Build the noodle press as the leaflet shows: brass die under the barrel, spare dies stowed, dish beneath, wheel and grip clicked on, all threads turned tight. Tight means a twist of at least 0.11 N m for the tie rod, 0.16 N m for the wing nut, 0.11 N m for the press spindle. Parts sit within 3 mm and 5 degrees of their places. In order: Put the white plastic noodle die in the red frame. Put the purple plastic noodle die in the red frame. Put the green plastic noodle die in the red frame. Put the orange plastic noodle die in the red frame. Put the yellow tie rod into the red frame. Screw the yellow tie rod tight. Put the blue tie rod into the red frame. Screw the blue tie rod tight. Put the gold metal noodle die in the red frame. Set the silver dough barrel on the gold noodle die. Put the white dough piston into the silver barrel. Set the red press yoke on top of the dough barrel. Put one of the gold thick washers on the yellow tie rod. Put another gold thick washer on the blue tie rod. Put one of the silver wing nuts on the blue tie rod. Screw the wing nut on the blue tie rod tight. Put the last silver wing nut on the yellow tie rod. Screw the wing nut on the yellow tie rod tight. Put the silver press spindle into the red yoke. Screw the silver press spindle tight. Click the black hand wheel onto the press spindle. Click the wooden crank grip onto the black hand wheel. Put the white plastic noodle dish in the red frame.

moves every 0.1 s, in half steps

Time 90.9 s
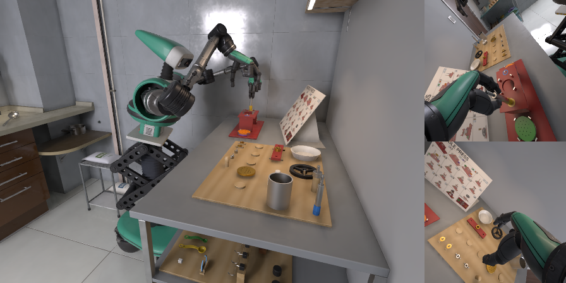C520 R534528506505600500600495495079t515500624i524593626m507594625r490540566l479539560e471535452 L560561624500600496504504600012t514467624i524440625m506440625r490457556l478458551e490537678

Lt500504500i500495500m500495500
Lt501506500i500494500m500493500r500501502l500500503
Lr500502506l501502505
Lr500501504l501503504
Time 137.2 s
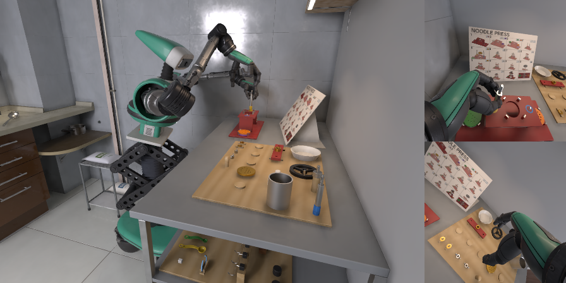C520 R534528506505600500600495495079t515500624i524593626m507594625r490540566l479539560e471535452 L560564625497570429400500504011t515466624i524440625m506441625r490459565l479461559e461542696

Lt502485495m499509496r500500497
Lm500508497r500500497l501499497
Lt502485495r500500497
Lr500500497l500500498
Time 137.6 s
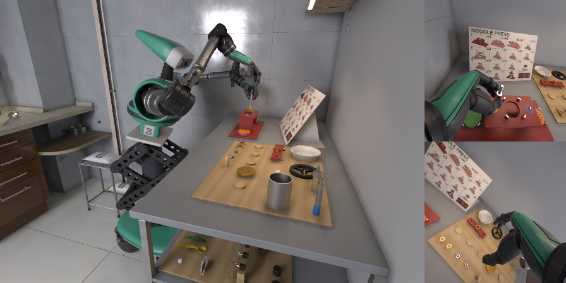C520 R534528506505600500600495495079t515500624i524593626m507594625r490540566l479539560e471535452 L560564625497570429400500504010t515466624i523441625m506442625r490459561l479460555e461542696

Li499509497r500500497l500500498
hold
Lr500499497l500499498
Lt502483494i498510496m499509496
L498498499t504469486i496517493m499515492r500499499l500499499
L498498499500502500500t506457474i495524488m498522487r500498499
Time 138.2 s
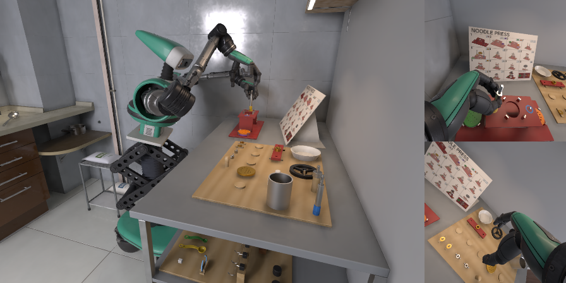C520 R534528506505600500600495495079t515500624i524593626m507594625r490540566l479539560e471535452 L560564625497570429400500504009t515465624i523441625m507442625r490459557l478459552e461541696

Ll500499499
L500498497500502500500t507457474i496524488m498523486
L500498497500504500500
Lm498524486
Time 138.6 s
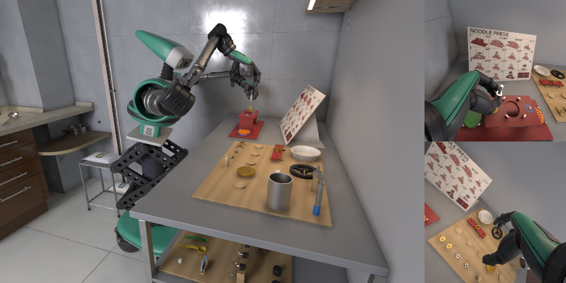C520 R534528506505600500600495495079t515500624i524593626m507594625r490540566l479539560e471535452 L560563625495571429400500506008t514464623i523441625m506442625r490457556l478458551e461541696

L501500498500512500500e508490494
L501500498500524500500
L504500498502540501500
L505500497500552503500
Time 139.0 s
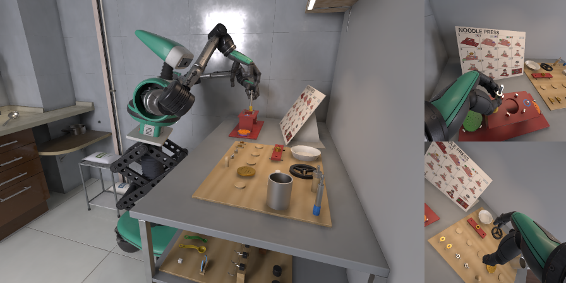C520 R534528506505600500600495495079t515500624i524593626m507594625r490540566l479539560e471535452 L561563625481571432403500526008t515465624i523441625m506442625r490457556l478458551e466539694

L505500494499560502500
L504500493498562499500
L504498493500564500500
L502498491502566501500t504456473m499521488e596514432
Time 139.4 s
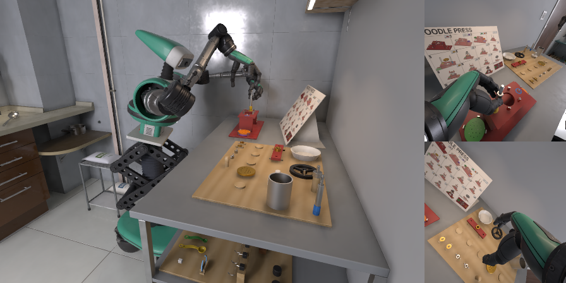C520 R534528506505600500600495495079t515500624i524593626m507594625r490540566l479539560e471535452 L562564625455571446423500564008t518466624i523442625m506443624r490457556l478458551e482537685

L501498490500562503500e589522426
L496498489499554502500e576526428
L492498491500536503500i496523489m499519490e549516447
L490498494500518503500
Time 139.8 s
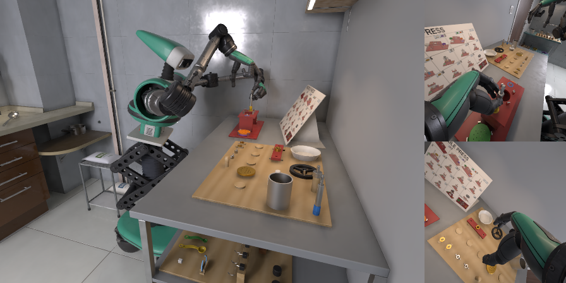C520 R535528507505600500600495495079t515500624i524593626m507594625r490540566l479539560e471535452 L563564625440570461446501584007t518466624i524442625m506445623r490457556l478458551e497542672

L488498495502506501500
Lt501455472r499500499
L487496494t501461478i495520491m499515492
Lt506490497i498508497m499504498r500499500
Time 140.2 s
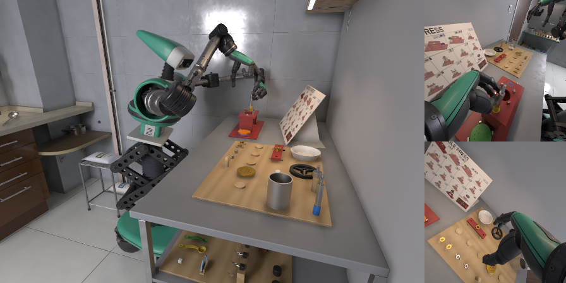C520 R535528507505600500600495495079t515500624i524593626m507594625r490540566l479539560e471535452 L563564625440570462447500585000t509454619i527442625m503447623r490457556l478458551e498542670

Lt508511505i499500500m501498501r501500501
Lt508512505i499499500m503496501
L484498494t508513504i499498500m502497500
Lt509509502i499498500m501497500
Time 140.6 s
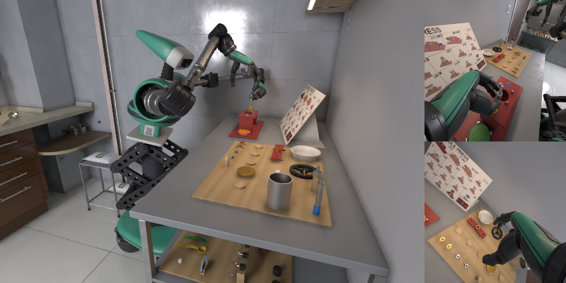C520 R534528506505600500600495495079t515500624i524593626m507594625r490540566l479539560e471535452 L561563624440570463448501585012t514468624i525440625m506442624r491457557l478458551e498542670

Lt507506500i500496499m501496499
Lt502509500i500491500m500490500r499501502l500501501
Lt499506501i499494501m500489501r500504504l501502505
Lt498503500m500494501r500502506l500501504
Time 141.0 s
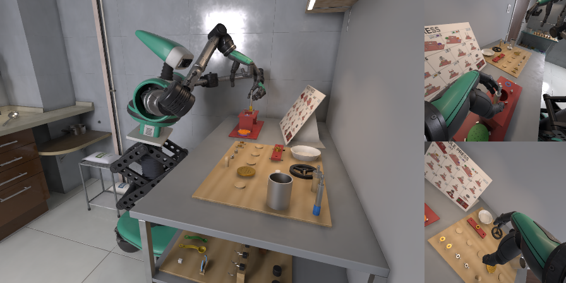C520 R534528506505600500600495495079t515500624i524593626m507594625r490540566l479539560e471535452 L561564624439570463448500585029t517476624i524432626m506431625r490460560l478460554e497542671

Lt498500500m500499501r500500504
Lr500500502l501502503
Lr500500502l501502503
hold
Lr500500502l500500501
Lr500500502l500499501
L500498500501500498500
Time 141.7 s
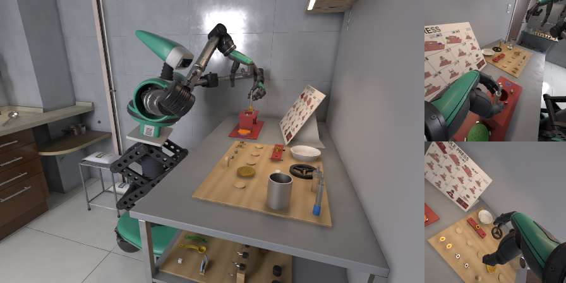C520 R534528506505600500600495495079t515500624i524593626m507594625r490540566l479539560e471535452 L561563624440570463448500585029t516475624i524432626m506431625r490460565l479462559e497542671

L498486499509500486500l500499501
L494470498519500469500
L493456496527500455500
L491452495532500446500
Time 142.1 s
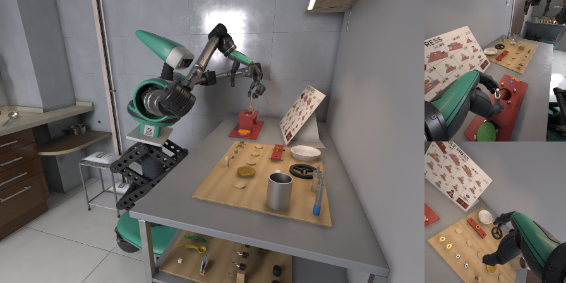C520 R534528506505600500600495495079t515500624i524593626m507594625r490540566l479539560e471535452 L561559624454584472448500585029t515475624i524432626m506431625r490460566l479461559e493538675

L491450495535500443500
L493450496535498443500t500501500i500498499m500499500e453468531
L503452505531492453500t500502500i500496499m500497500e465468520
L520454517524482465500i500497500
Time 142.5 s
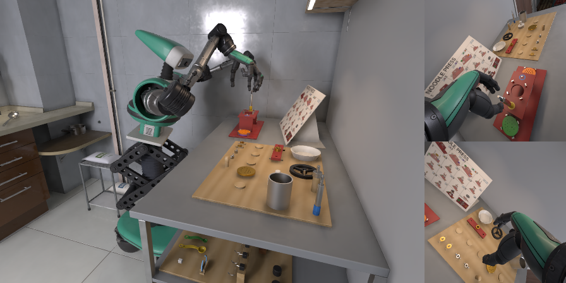C520 R534528506505600500600495495079t515500624i524593626m507594625r490540566l479539560e471535452 L562550624490599494446500584031t515476624i524431625m506430625r490460566l479461560e485531681

L544456534514466480500
L567452551505452491500
L578452560501444498500
L576452561500444500500
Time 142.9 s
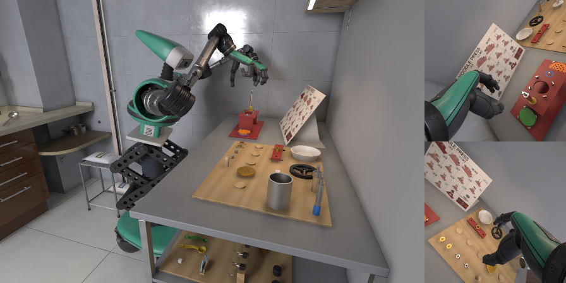C520 R534528506505600500600495495079t515500624i524593626m507594625r490540566l479539560e471535452 L574540634499600499423500564034t515477624i524429626m506428625r490460566l479461560e486526678

L567458554500450500500
L555466543501460498500e520470464
L533480525501476498500
L512490510
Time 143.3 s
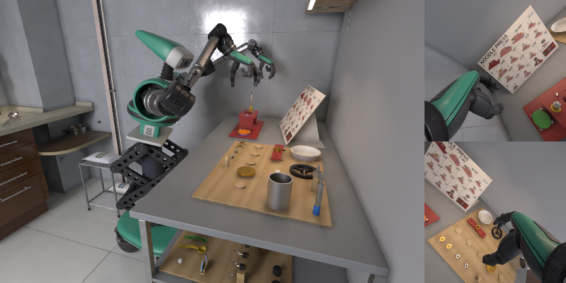C520 R534528506505600500600495495079t515500624i524593626m507594625r490540566l479539560e471535452 L586533643500600499408500540034t515477624i524429626m506428625r490460566l479461560e490521671

hold
hold
L500500500
B499496495
B498487486
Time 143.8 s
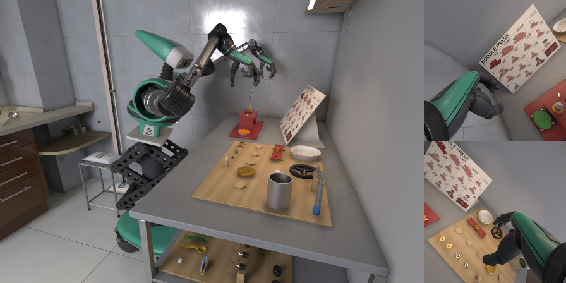C520 R533528506505600499600495495079t515500624i524593626m507594625r490540566l479539560e470535452 L586534643500600499408500540034t515477624i524429626m506428625r490460566l479461560e491521670

B496475474
B494464463
B492455453
B490449447
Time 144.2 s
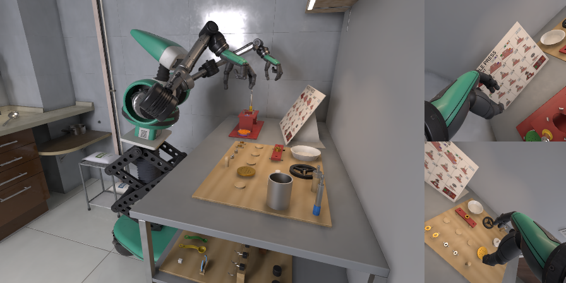C520 R524528481505600499599495485079t515500624i524593626m507594625r490540566l479539560e455535434 L589534612500600499413500549034t515477624i524429626m506428625r490460566l479461560e497521649

B489445442
B488443440
B489444441
B490448445
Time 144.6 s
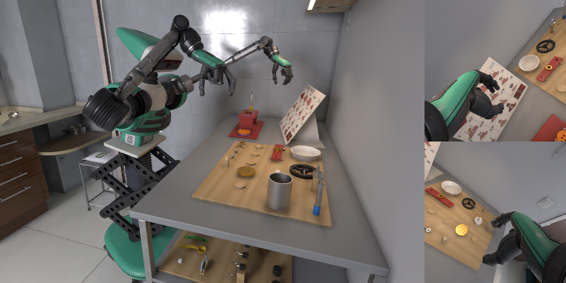C520 R500528442505600498595495469079t515500624i524593626m507594625r490540566l479539560e426535407 L587533560500600500422500563034t515477624i524429626m506428625r490460566l479461560e503521613

B491454452
B493462461
B495472471
B498484482
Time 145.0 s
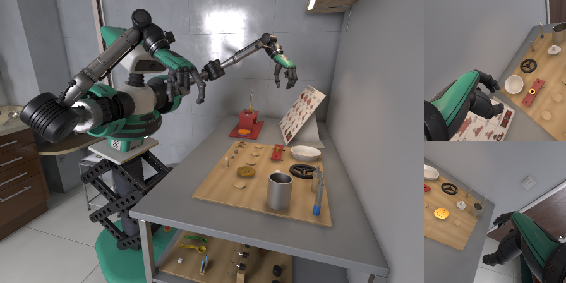C520 R480528417505600498591495458079t515500624i524593626m507594625r490540566l479539560e402535391 L580533524500600500430500571034t515477624i524429626m506428625r490460566l479461560e503521587

B500491491
B503488488
B505476475
B508463460
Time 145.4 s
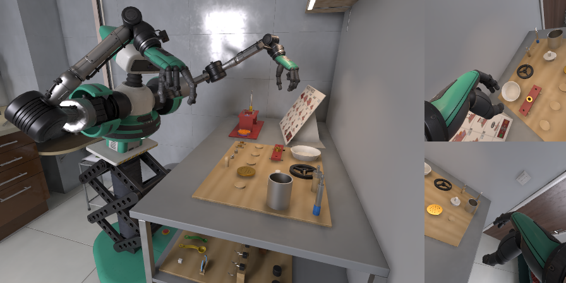C520 R475528410504600497589495454079t515500624i524593626m507594625r490540566l479539560e394535385 L580534513499600498433501574034t515477624i524429626m506428625r490460566l479461560e504521576

L490494478503500500500 B510451448
B512443439
B512438434
B512438434
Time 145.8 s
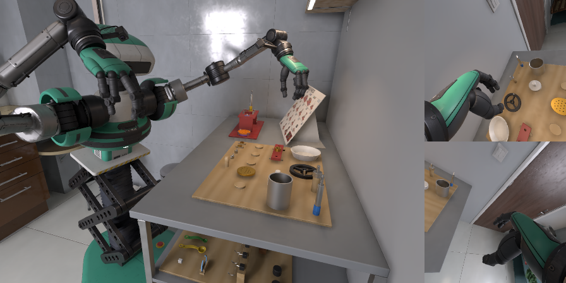C520 R448528374504600497580495440079t515500624i524593626m507594625r490540566l479539560e366535366 L569534457499600500447500585034t515477624i524429626m506428625r490460566l479461560e506521535

B511440436
L497496503 B510446442
B509455451
B507467464
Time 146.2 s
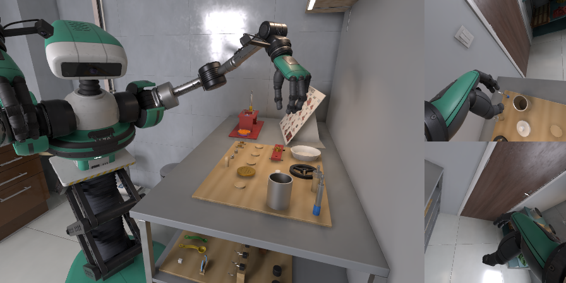C520 R416529345504600497569495427079t515500624i524593626m507594625r490540566l479539560e334535351 L549533408500600500461499592034t515477624i524429626m506428625r490460566l479461560e500520495

B505481479
hold
hold
hold
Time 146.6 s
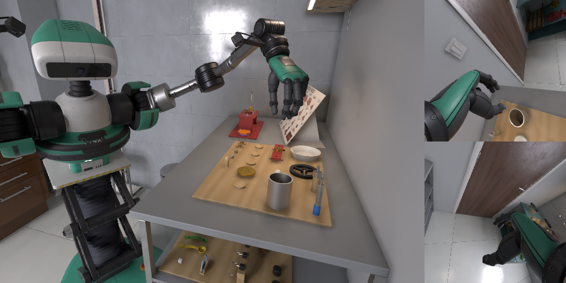C520 R410528341503600496566495425079t515500624i524593626m507594625r490540566l479539560e327535349 L545533398499600500465500594034t515477624i524429626m506428625r490460566l479461560e499520486

hold
hold
hold
hold
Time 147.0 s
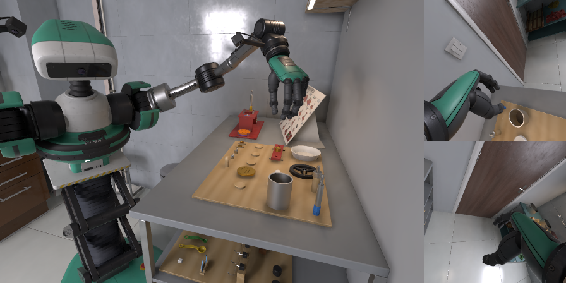C520 R409528341503600496566495425079t515500624i524593626m507594625r490540566l479539560e327535349 L544533398500600500465500594034t515477624i524429626m506428625r490460566l479461560e499521486

hold
L518520500500490500500
L538542498500478500500
L558566496500468500500
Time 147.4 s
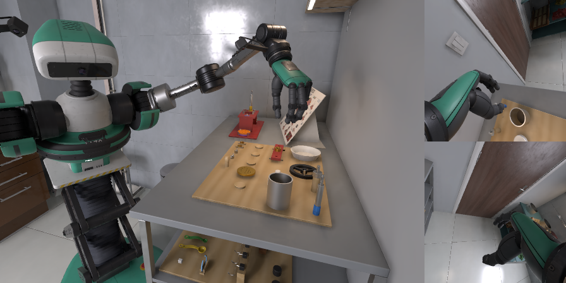C520 R410528341503600496566495425079t515500624i524593626m507594625r490540566l479539560e328535349 L548537398499600500458500591034t515477624i524429626m506428625r490460566l479461560e499522486

L571576497500462500500
L575582498500458500500
L575582498500458497500
L574582496500458497500e503522469
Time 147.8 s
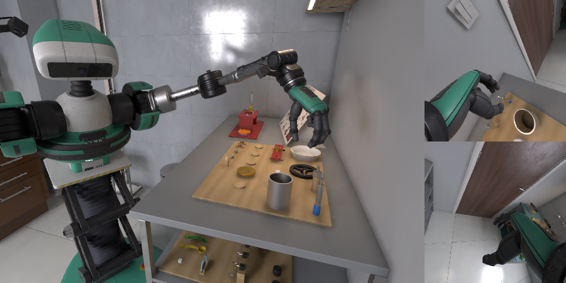C520 R410528341503600496566495425079t515500624i524593626m507594625r490540566l479539560e328535349 L563554398499600500434499575034t515477624i524429626m506428625r490460566l479461560e501527483

L572580495500458497500e499518457
L564568496500464497500
L551556498500472497500
L530530499498484499500
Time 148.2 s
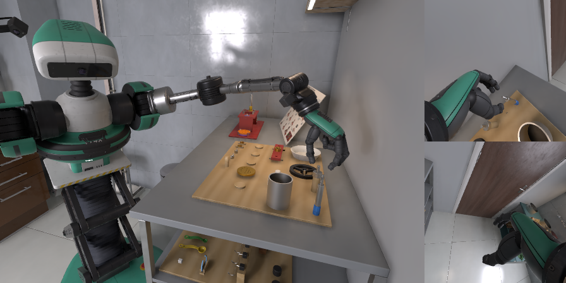C520 R410528341503600496566495425079t515500624i524593626m507594625r490540566l479539560e328535349 L576569397500600500417500556034t515477624i524429626m506428625r490460566l479461560e500532474

hold
L500498500
L498498499501500498500
hold
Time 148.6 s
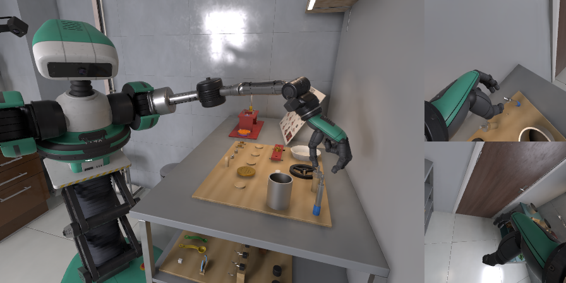C520 R410528341503600496566495425079t515500624i524593626m507594625r490540566l479539560e328535349 L578570397500600500416500554034t515477624i524429626m506428625r490460566l479461560e500532472

hold
hold
hold
hold
L498496499
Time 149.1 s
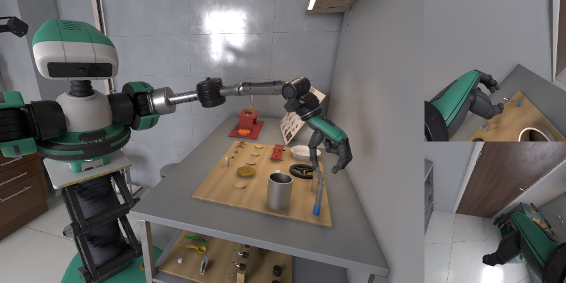C520 R410528341503600496566495425079t515500624i524593626m507594625r490540566l479539560e328535349 L578570397500600500416500554034t515477624i524429626m506428625r490460566l479461560e500532472

hold
hold
hold
L494514500
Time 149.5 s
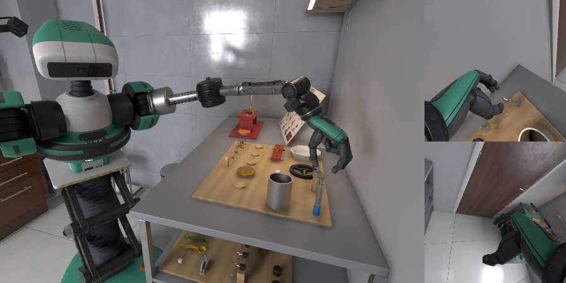C520 R410528341503600496566495425079t515500624i524593626m507594625r490540566l479539560e328535349 L577570397500600500416500554034t515477624i524429626m506428625r490460566l479461560e500532472

L493530499
L494540500
L497540500
L500544500
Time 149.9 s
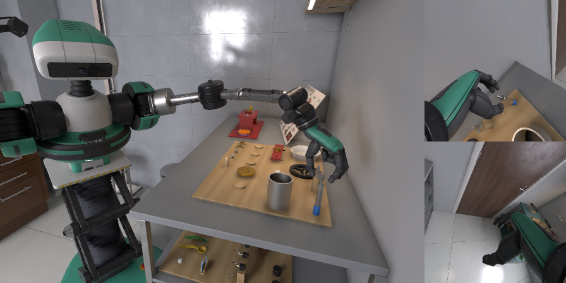C520 R410528341503600496566495425079t515500624i524593626m507594625r490540566l479539560e328535349 L576578397500600500416500554034t515477624i524429626m506428625r490460566l479461560e501535475

L500542500
L500540500
L500536500
L499524502
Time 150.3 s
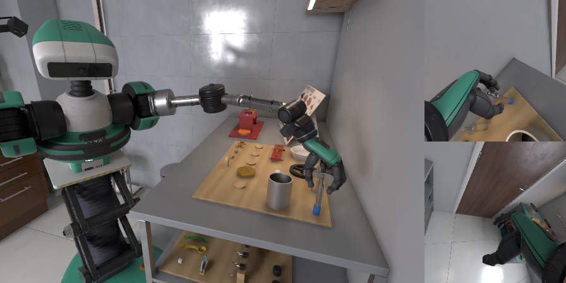C520 R410528341503600496566495425079t515500624i524593626m507594625r490540566l479539560e328535349 L576586396500600500416500554034t515477624i524429626m506428625r490460566l479461560e502538475

hold
hold
Lt500497500i500503500m500503500
Lt500492500i500509500m500508500
